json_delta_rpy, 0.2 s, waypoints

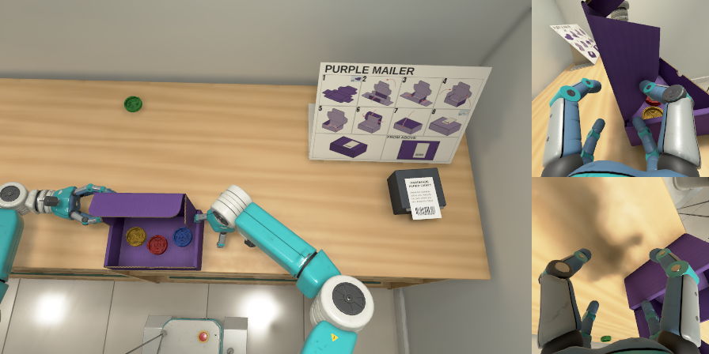R 495 -172 892, 7 22 -97, -2 98 22, 102, tips 0 -58 123, 58 0 123, 0 57 123, -57 0 124. L 521 111 931, 0 -98 -21, -85 -11 52, 72, tips 0 43 123, 42 0 123, 0 -43 123, -35 0 122. Base. Camera 279 -289 1845, 34 0 -94, 2 -100 1

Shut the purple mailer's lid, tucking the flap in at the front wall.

{"right": {"position": {"x": -0.6, "y": 0.3, "z": -5.4}, "rotation": {"roll": -0.8, "pitch": 0.3, "yaw": 0.0}, "grip": 0.83, "thumb": {"thumb_x": 0.0, "thumb_y": 0.2, "thumb_z": -0.1}, "index": {"index_x": -0.2, "index_y": 0.0, "index_z": 0.0}, "middle": {"middle_x": 0.0, "middle_y": 2.4, "middle_z": 0.1}, "ring": {"ring_x": -0.3, "ring_y": 0.0, "ring_z": 0.0}}, "left": {"position": {"x": -7.7, "y": -7.0, "z": -2.6}, "rotation": {"roll": 9.6, "pitch": -11.0, "yaw": -4.1}, "grip": 0.56, "thumb": {"thumb_x": 0.0, "thumb_y": -0.3, "thumb_z": 0.0}, "index": {"index_x": -0.2, "index_y": 0.0, "index_z": 0.0}, "middle": {"middle_x": 0.0, "middle_y": 0.3, "middle_z": 0.0}, "ring": {"ring_x": -9.8, "ring_y": 0.0, "ring_z": 1.5}}, "base": {"forward": 0.2, "left": 0.0, "turn_left": 0.0}}
